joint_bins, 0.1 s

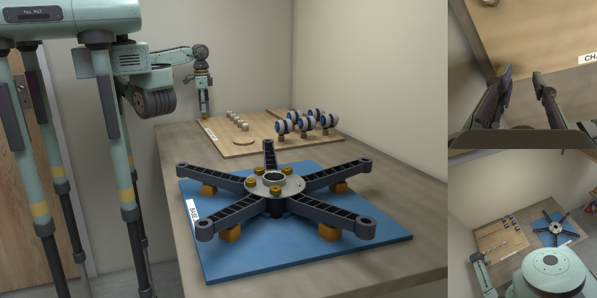R joints -115 98 79 111 -102 -97 18, 459 384 76, 0 -1 -100, -26 -96 1, 33. Torso joints 594. Base. Camera 181 -1066 419, 23 91 -35, 96 -26 -6

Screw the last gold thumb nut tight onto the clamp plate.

129 128 130 123 129 129 130 70 128 128 128 128
